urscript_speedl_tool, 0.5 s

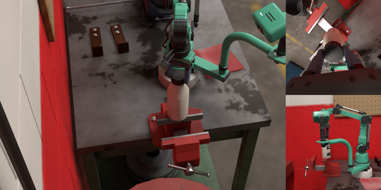R 67 976 907, 0 100 0, -89 0 45, 41. Camera 1266, -3 76 65, 100 3 0

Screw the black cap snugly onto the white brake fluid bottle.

speedl(in_tool([0.001, 0.000, 0.012, 0.00, 0.00, 0.17]), a=5)
rq_move(151)
